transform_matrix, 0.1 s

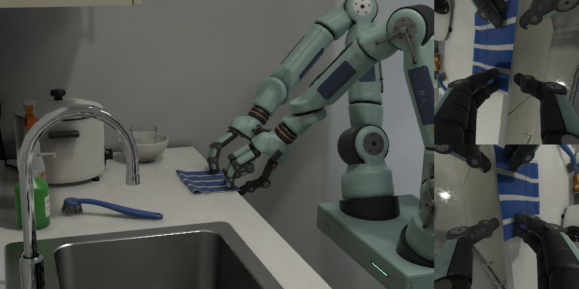R 470 -280 918, 62 22 -76, 79 -17 59, 28, tips 0 -26 176, 15 24 178, -15 25 178. L 466 -157 919, 61 -22 -76, -79 -17 -59, 28, tips 0 26 177, 15 -25 178, -15 -25 178. Camera 1055 1606 1544, -28 -92 -27, -96 29 1
right matrix: -0.001 0.787 0.617 0.470 0.962 -0.167 0.215 -0.280 0.273 0.594 -0.757 0.918; gripper: 0.028; thumb: 0.000 -0.026 0.176; index: 0.015 0.024 0.178; middle: -0.015 0.025 0.178
left matrix: -0.002 -0.790 0.614 0.466 -0.962 -0.167 -0.218 -0.157 0.275 -0.590 -0.759 0.919; gripper: 0.028; thumb: 0.000 0.026 0.177; index: 0.015 -0.025 0.178; middle: -0.015 -0.025 0.178

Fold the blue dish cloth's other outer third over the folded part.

right matrix: -0.001 0.789 0.615 0.470 0.962 -0.167 0.217 -0.281 0.274 0.591 -0.758 0.919; gripper: 0.026; thumb: 0.000 -0.024 0.176; index: 0.015 0.022 0.178
left matrix: 0.002 -0.791 0.612 0.468 -0.961 -0.170 -0.216 -0.156 0.275 -0.588 -0.761 0.918; gripper: 0.025; thumb: 0.000 0.023 0.177; index: 0.015 -0.022 0.178; middle: -0.015 -0.024 0.178
